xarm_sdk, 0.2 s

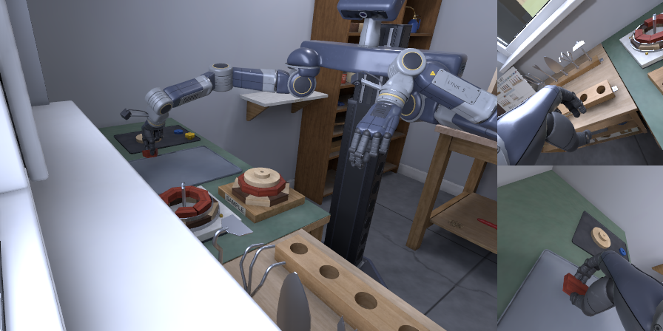R 530 -543 72, 0 0 -100, -32 -95 0, 21, tips 15 30 124, 23 67 125, 7 66 125, -10 42 56, -22 42 51. L 412 191 234, 0 0 -100, -100 0 0, 30, tips 15 -24 124, 24 -69 125, 7 -70 125, -10 -40 66, -22 -39 59. Base. Camera 1125 443 533, -69 -59 -42, -66 75 4
right.set_servo_cartesian([529.5, -542.7, 72.1, 179.7, 0.0, -18.6])
right.set_gripper_position(190)
right.move_thumb(15.3, 30.0, 123.8)
right.move_index(22.5, 66.8, 125.1)
right.move_middle(6.6, 66.1, 125.3)
right.move_ring(-10.3, 41.7, 56.1)
right.move_little(-21.8, 41.9, 51.0)
left.set_servo_cartesian([412.1, 191.0, 234.4, 179.9, 0.0, -90.2])
left.set_gripper_position(268)
left.move_thumb(14.9, -24.4, 124.5)
left.move_index(24.0, -69.5, 125.1)
left.move_middle(6.8, -69.8, 125.2)
left.move_ring(-9.9, -40.1, 66.2)
left.move_little(-21.6, -39.1, 59.3)
base.move(0.0, 0.0, 0.0)

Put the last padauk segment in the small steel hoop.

right.set_servo_cartesian([553.1, -498.7, 79.3, 179.8, 0.0, -4.3])
right.set_gripper_position(60)
right.move_thumb(20.0, 69.7, 103.8)
right.move_index(21.0, 45.7, 117.7)
right.move_middle(5.2, 44.1, 115.2)
right.move_ring(-10.4, 42.8, 55.5)
right.move_little(-21.4, 41.9, 50.6)
left.set_servo_cartesian([412.5, 191.1, 234.7, 179.9, -0.1, -90.2])
left.set_gripper_position(269)
left.move_thumb(14.8, -24.8, 124.3)
left.move_index(23.9, -69.5, 125.1)
left.move_ring(-9.9, -40.3, 66.4)
left.move_little(-20.9, -39.1, 59.2)
